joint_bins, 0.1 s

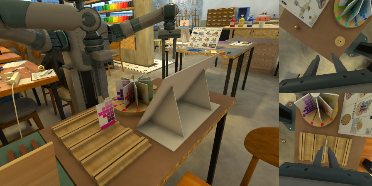R joints 117 44 -112 104 -72 82 -34, 591 -258 175, 0 1 -100, 100 -2 0, 21. L joints 121 56 -110 120 -73 87 14, 503 304 190, 0 0 -100, -72 -70 0, 52. Torso joints 618. Base. Camera 1090 -546 431, -65 63 -43, 71 70 -6

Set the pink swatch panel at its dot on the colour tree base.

128 128 128 128 128 128 128 41 128 128 128 128 128 128 128 103 128 128 128 128
